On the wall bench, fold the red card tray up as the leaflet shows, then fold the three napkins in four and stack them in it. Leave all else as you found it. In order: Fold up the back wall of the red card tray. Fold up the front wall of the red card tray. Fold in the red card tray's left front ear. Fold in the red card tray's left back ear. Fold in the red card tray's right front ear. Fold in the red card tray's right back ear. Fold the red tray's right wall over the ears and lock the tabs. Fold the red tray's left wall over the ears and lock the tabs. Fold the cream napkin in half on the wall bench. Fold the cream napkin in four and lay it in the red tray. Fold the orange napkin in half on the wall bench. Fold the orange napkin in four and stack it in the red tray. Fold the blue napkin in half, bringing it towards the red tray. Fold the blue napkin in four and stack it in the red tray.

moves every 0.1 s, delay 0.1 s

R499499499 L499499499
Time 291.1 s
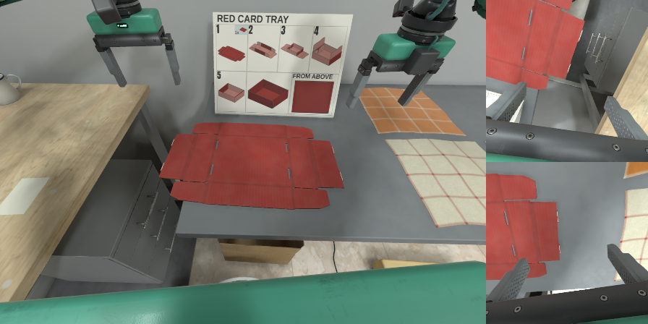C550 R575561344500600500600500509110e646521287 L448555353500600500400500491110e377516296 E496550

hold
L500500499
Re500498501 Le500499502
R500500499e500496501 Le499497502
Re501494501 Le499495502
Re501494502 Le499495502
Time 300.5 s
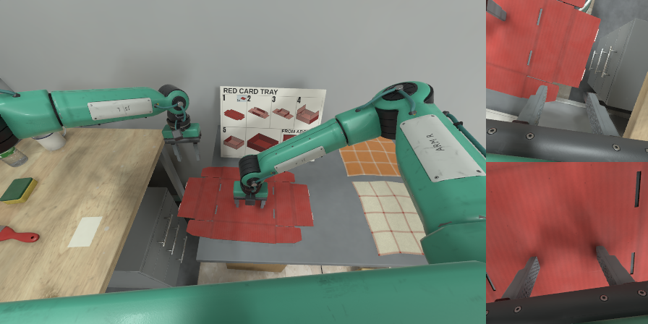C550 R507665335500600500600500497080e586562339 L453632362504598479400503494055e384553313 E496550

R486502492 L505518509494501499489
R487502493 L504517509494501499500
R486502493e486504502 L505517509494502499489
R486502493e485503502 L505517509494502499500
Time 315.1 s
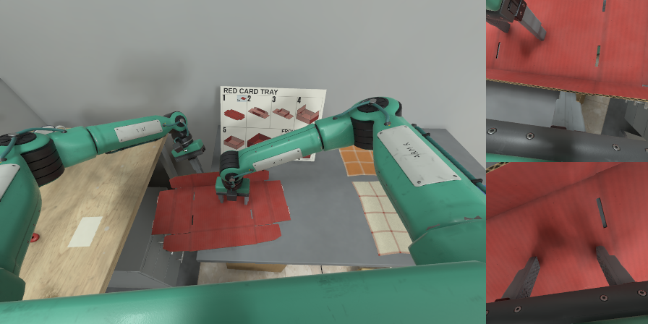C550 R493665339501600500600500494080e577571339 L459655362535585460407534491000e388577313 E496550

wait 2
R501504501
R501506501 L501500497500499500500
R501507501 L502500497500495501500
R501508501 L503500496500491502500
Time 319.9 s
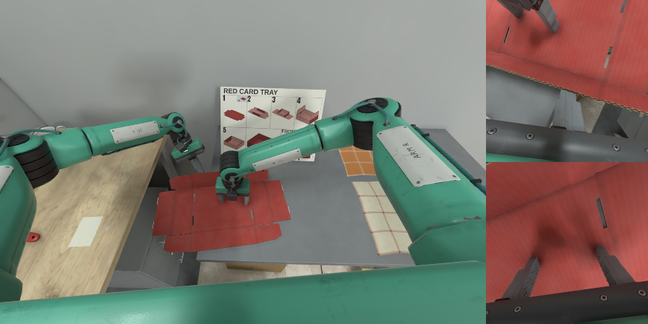C550 R493665339500600500600500494080e577572340 L460654365539586467409532474000e386576312 E496550

L499502505
L498505510
L497506513
L497506513
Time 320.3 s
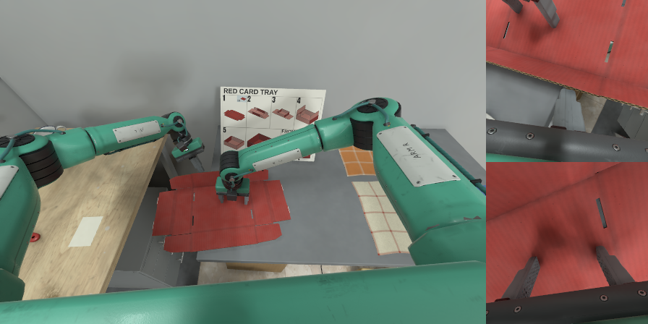C550 R493665339500600500600500494080e577572340 L459656368539586467409532474000e388578313 E496550

L497505513
L497505512
L499503508
hold
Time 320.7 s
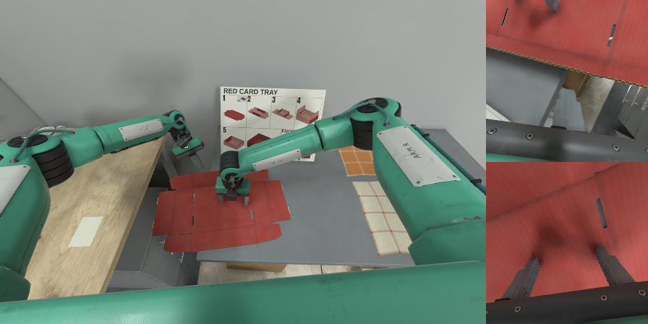C550 R493665339500600500600500494080e577572340 L458658373539586467409532474000e391579315 E496550

hold
hold
L497498490501500501500
L495496480502500502500e482489493
L494495474502501503500e479488490
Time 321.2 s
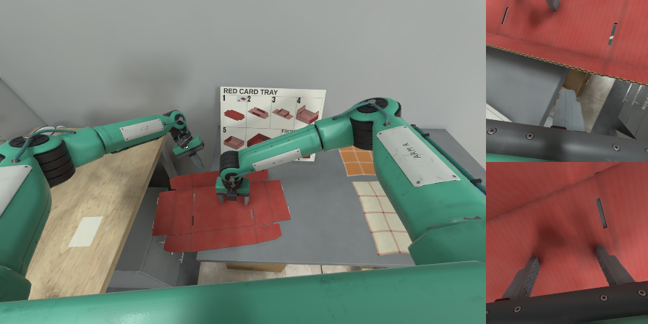C550 R493665339500600500600500494080e577572340 L457658370538586467408531475000e388577313 E496550

L495495475502501502500e481491490
L498495480
L502494484500500501500
L505494486
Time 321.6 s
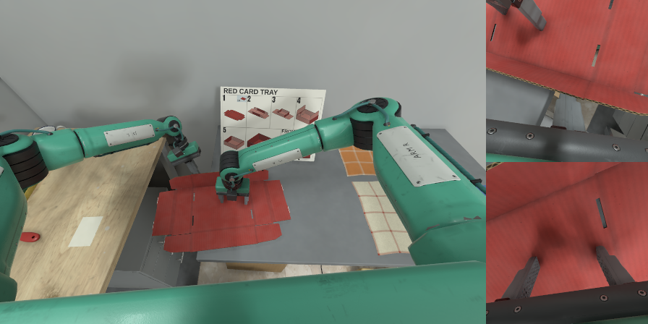C550 R493665340500600500600500494080e577572340 L456656361536588469407529476000e381574310 E496550

L505496485
L505499484
L504501485
L504503485
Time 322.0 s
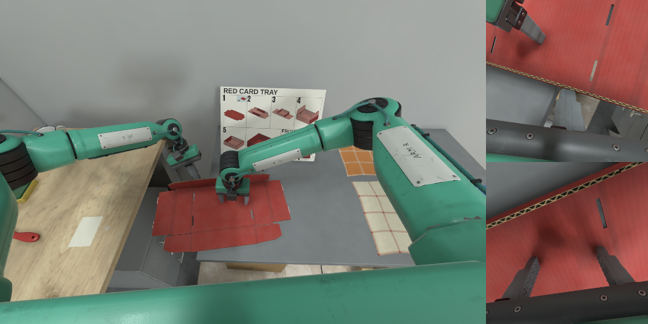C550 R493665339500600500600500494080e577572340 L457654356535588470407529476000e379573308 E496550

L503505486
L503507486
L502507488
L502505492
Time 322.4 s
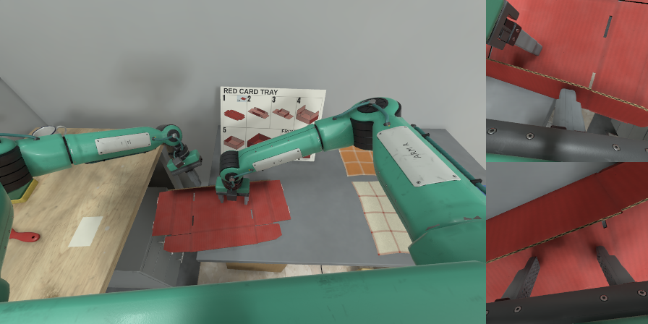C550 R493665339500600500600500494080e577572340 L459656350535588470407529476000e377574306 E496550

hold
hold
L502503494
L502504492
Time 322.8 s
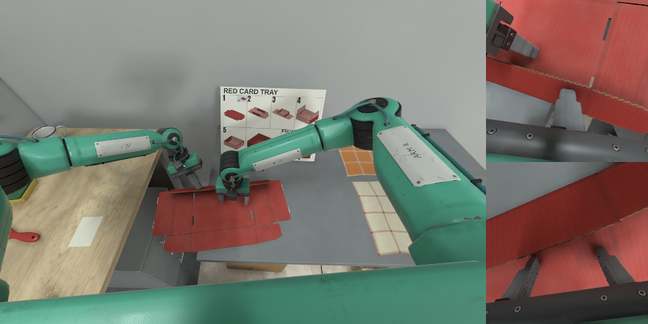C550 R493665339500600500600500494080e577572340 L459657349535589470407529476000e377574306 E496550

L502505489
L503506488
hold
hold
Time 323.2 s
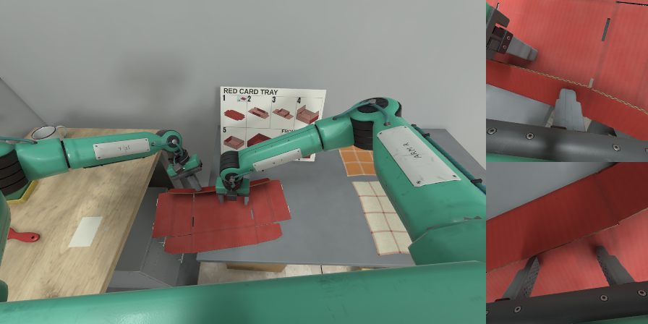C550 R493665339500600500600500495080e577572340 L459658347535589470407529476000e376574305 E496550

L503504494
hold
hold
hold
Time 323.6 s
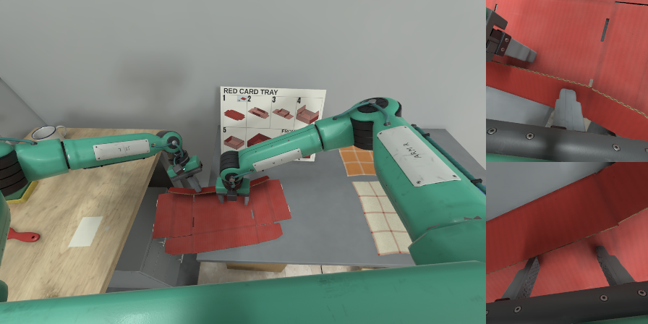C550 R493665339500600500600500495080e577572340 L459658347535589470407529476000e376575305 E496550

hold
hold
hold
hold
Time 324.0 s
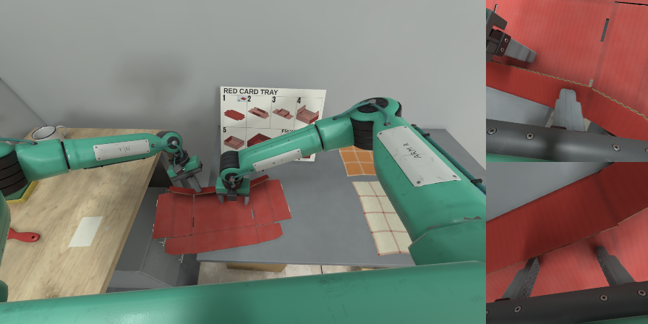C550 R493665339500600500600499495080e577572340 L459658347535589470407529476000e376575305 E496550

L502499501
L501496507
L500493512
L499493515
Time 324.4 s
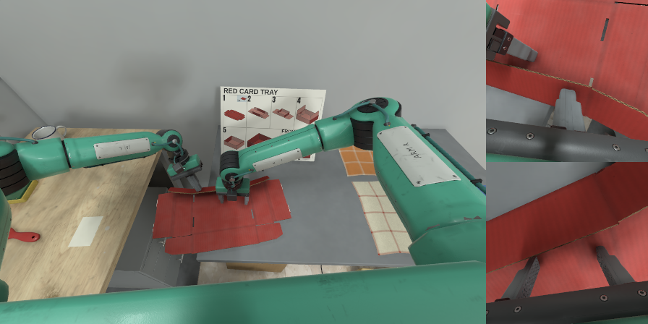C550 R493665339500600500600500495080e577572340 L459657348535588469407529476000e377574306 E496550

R501508501 L498493517
L497495518
L496498519e510499508
L495501519e511499509
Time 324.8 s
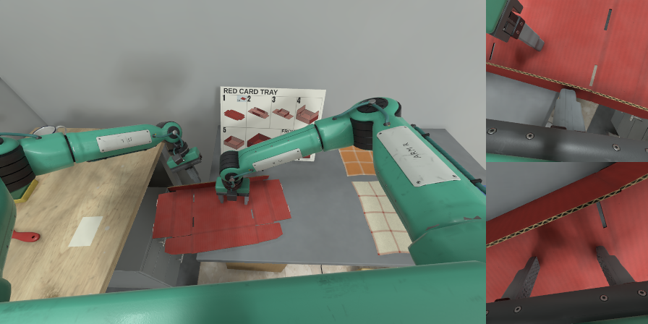C550 R493665339500600500600500495080e577572340 L458654355535588469407529476000e380574308 E496550

L495505519
L495507517
L497506510
L499502504
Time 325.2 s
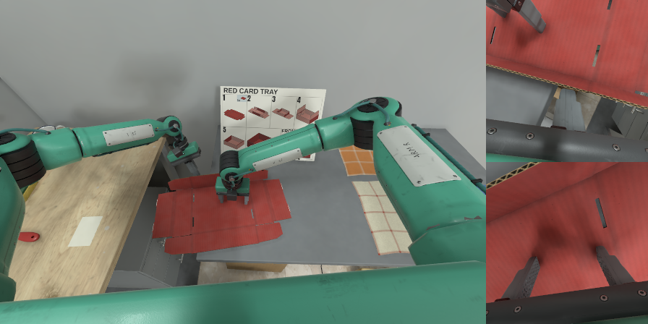C550 R493665339500600500600500495080e577572340 L455656363536588469407529476000e383575311 E496550

hold
hold
R501506501 L499489500505500503500
R501505501 L498479499511500505500
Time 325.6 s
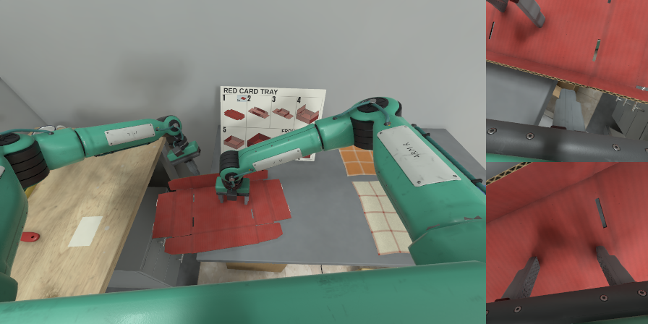C550 R493665339500600500600500495080e577571340 L455655363534589471407528477000e382573310 E496550

R501503500 L497473499514499506500
R501501499 L497475496514499506500
R501500499 L500484487512500506500
R500498499 L503495475511500506500
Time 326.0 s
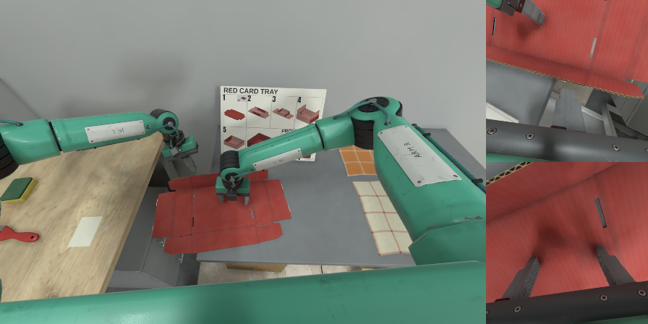C550 R493665339500600500600500495080e577571339 L454646360526596490405524481000e375563306 E496550

R500496498 L504500468511500507500
R500495498 L504502469510501506500
L503511479507501504500e499498499
R501499499 L502521491
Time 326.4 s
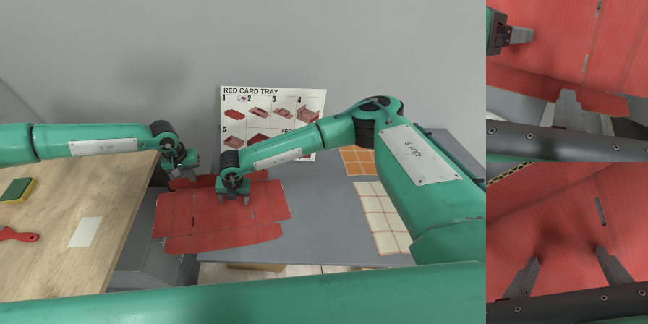C550 R493663339500600501600500494080e577571340 L455648349518598503403518484000e372560303 E496550

L502526497
L501527497
L501526496
L501524497
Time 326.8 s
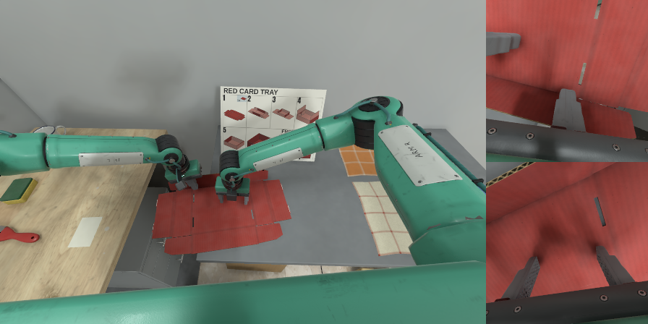C550 R493664338500600500600500494080e577571339 L455659348517598503403518484000e373566303 E496550

L500515503
L499505510
L500499513
L500499512
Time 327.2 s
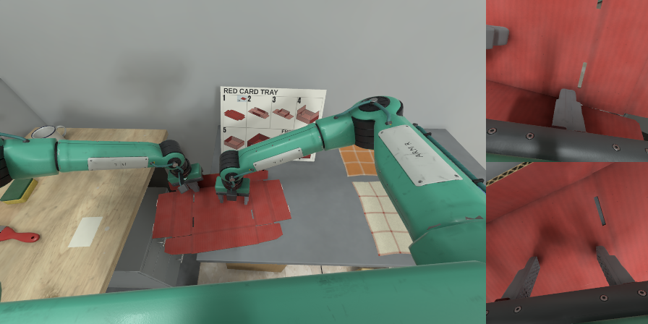C550 R493664338500600500600500494080e577571339 L455664351517598503403518484000e375569304 E496550

L500499512
L499499513
L499499513
L499499513
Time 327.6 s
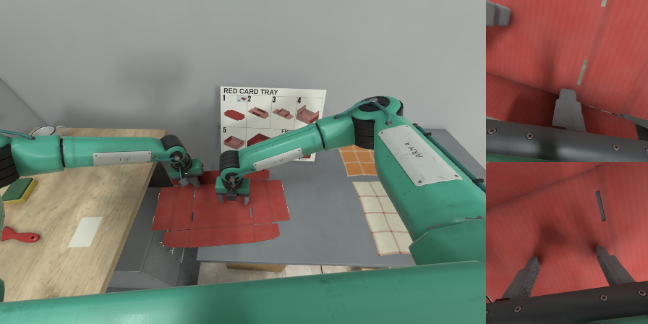C550 R493664338500600500600500494080e577571339 L454663357517598503403518484000e377569306 E496550

L500499513501504500500
L501499512503509500500
L501500513504511500500e508500506
L501499513503511500500
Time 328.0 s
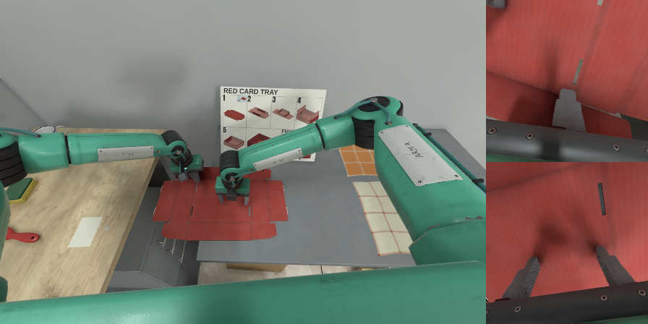C550 R493664338500600500600500494080e577571339 L454664362518598504402518493000e378570307 E496550

L501499513503511501500
L501499511503510501500
L502499507503507500500
hold
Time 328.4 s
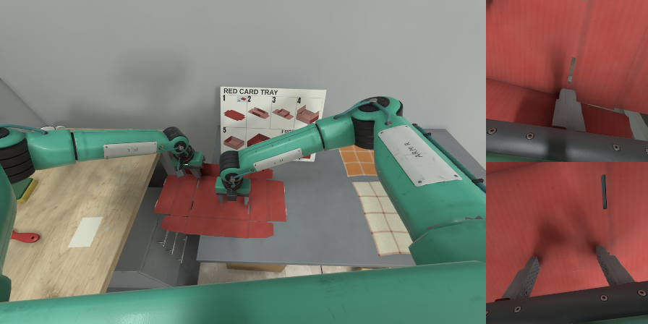C550 R493664338500600500600500494080e577571339 L454664368518598505402517509000e381570309 E496550

hold
L500499499
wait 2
R502499499
hold
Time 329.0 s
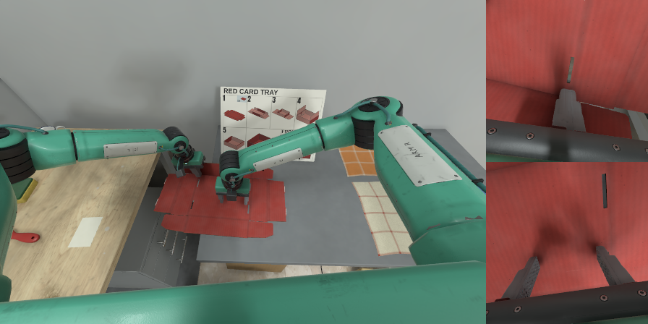C550 R493664338500600500600500494080e578571339 L455664368518598506402518510000e381570309 E496550

R502499499 L501498498
hold
hold
hold
R501500505 L501496494
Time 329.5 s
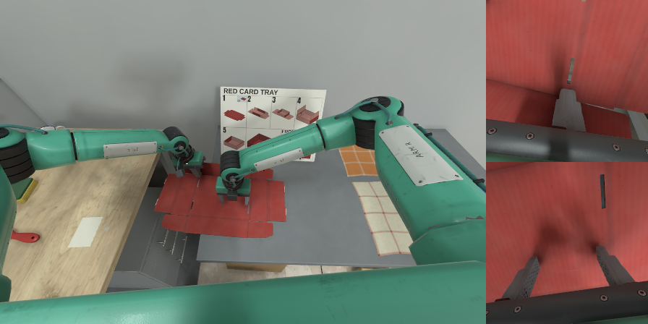C550 R494664338500600500600500494080e578571339 L455664368518598506402518510000e381570309 E496550

R501500510 L502492488
R501499513 L503490485
R500499513 L503490484
R500499513 L503490484
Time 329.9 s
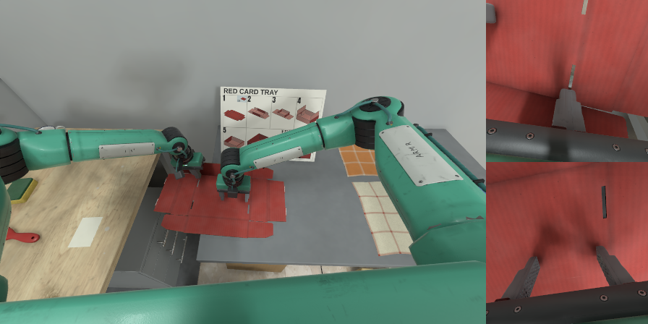C550 R494664342500600500600500494080e578571339 L455661364518598506402518510000e379568308 E496550

R501500512 L502491483
R501501508 L502494475502500500500
R501502502500501500500 L501498466505499501500
R500503499 L500499460507499501500e484496487
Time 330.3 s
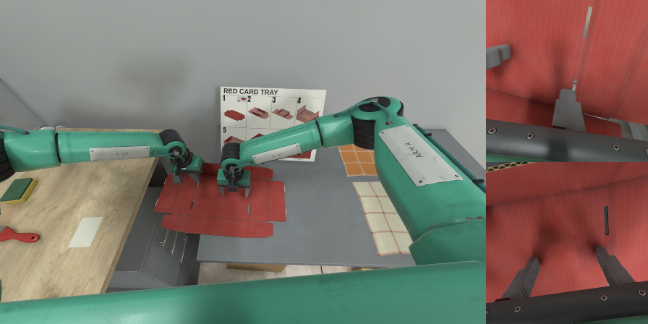C550 R494665347500600500600500494080e577571339 L456658356518598507402517510000e375566305 E496550

R500503498 L500499460507500500500
R501503499 L500500460507500500500
R501505499 L500501461506499501500
R501507499 L500501461506499501500
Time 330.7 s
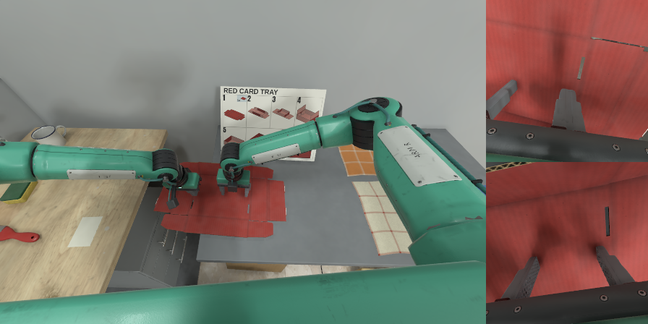C550 R494665347500600500600500493080e577572339 L456658341517597517402515511000e369565299 E496550

R501508499 L500500462507499501500
R501509499 L500501461507499501500
L499501462506500501500e492512488
L500501462506500501500e493513489
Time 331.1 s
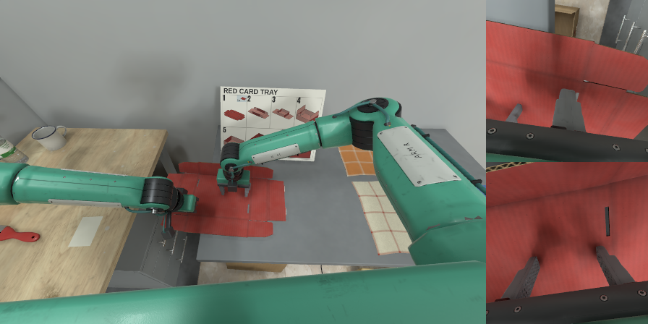C550 R493665348500600500600500493080e577572340 L456658325515595527401513511000e364570294 E496550

L500500461507499500500e493516487
L500500462507499500500
L499500464506499501500
L500500477504500501500
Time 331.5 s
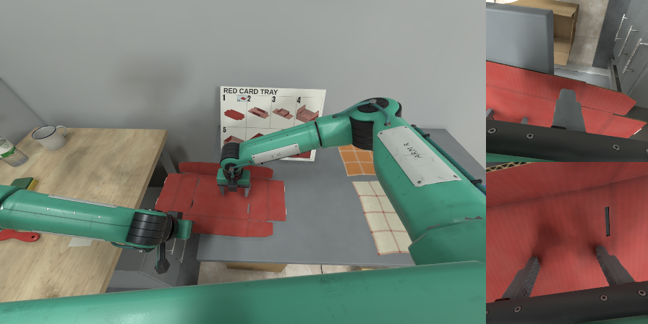C550 R494665348500600500600500493080e577572340 L455659307514592538401511511000e361579287 E496550

hold
hold
hold
hold
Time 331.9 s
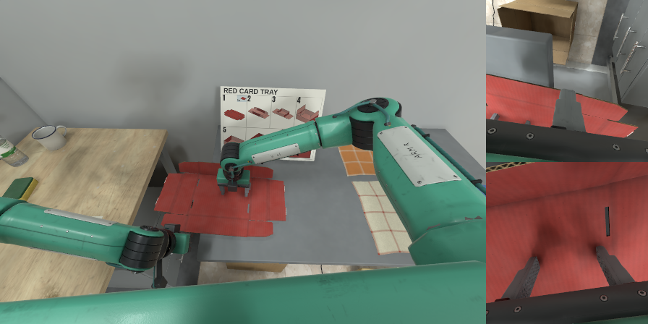C550 R494665348500600500600500493080e577572340 L455659303513591540401510511000e360580287 E496550

hold
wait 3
L500504502
L500509503
L501512503499500500500
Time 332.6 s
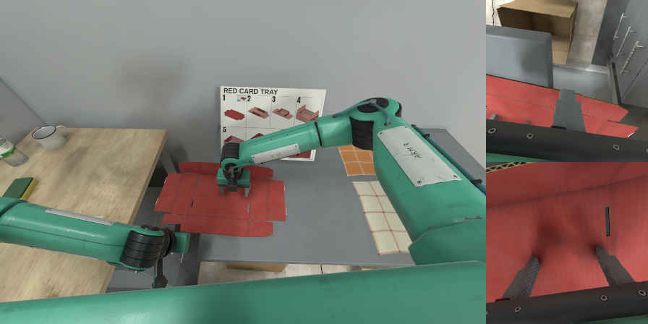C550 R493665348500600500600500493080e577572340 L455660304513591540401509511000e361580287 E496550

L501512502
L500512502499500500500
L500512502
L501511503
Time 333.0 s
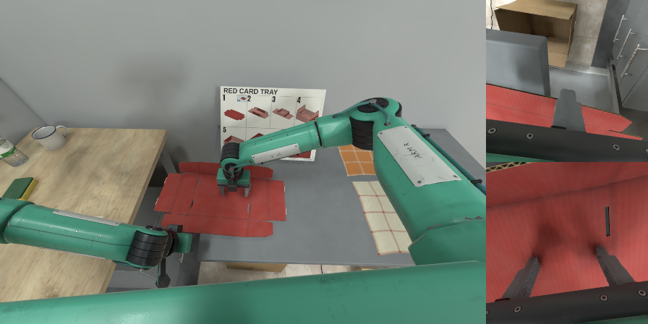C550 R494665348500600500600500493080e577572340 L455665305513591539401510511000e361583287 E496550

L502510503
L501509502
L501509503
L502507507
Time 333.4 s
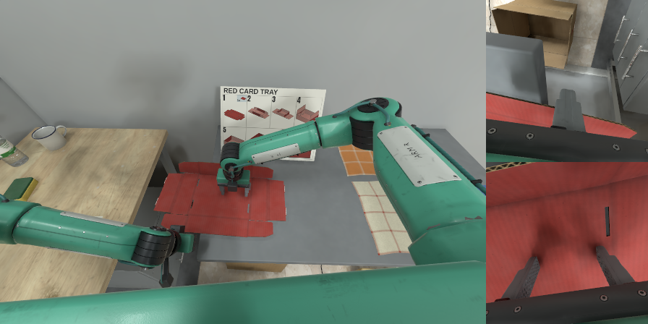C550 R494665348500600500600500493080e577572340 L456670306513591538401510511000e363585287 E496550

L502505511
L501498508
L500491503
L500486502e499488504
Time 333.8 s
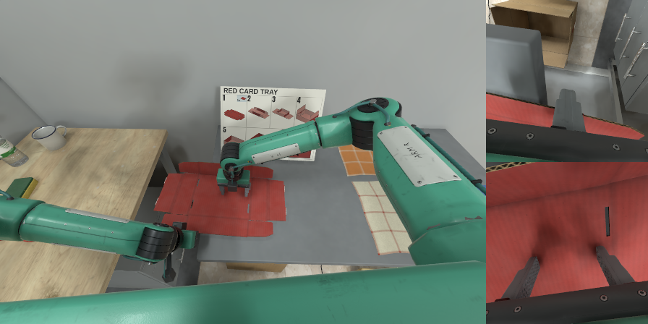C550 R493665348500600500600500493080e577572340 L456670309514591538401510511000e363584288 E496550

L501484504e499487505
L501484506
L502484508
L502484509
